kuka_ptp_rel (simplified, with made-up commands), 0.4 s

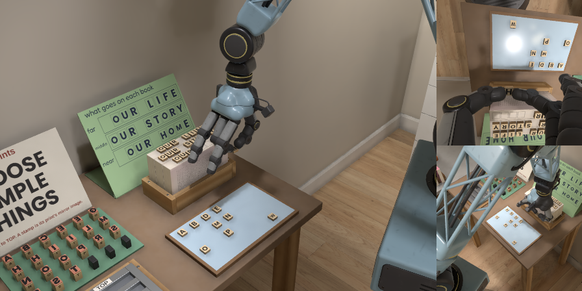R joints 40 33 29 123 -21 28 -69, 585 -113 920, 3 9 -99, 29 95 10, 10, tips 0 -18 157, 30 105 171, 0 15 160, -30 109 168. Torso joints 533. Camera 131 787 1608, 40 -73 -56, -88 -47 -2

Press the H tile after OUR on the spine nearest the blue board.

PTP_REL {A1 -1.22, A2 2.80, A3 2.10, A4 -8.85, A5 2.25, A6 6.30, A7 -0.80}
GRIP(0.0)
SET_ring({ring_x 0.0, ring_y -1.1, ring_z 0.4})
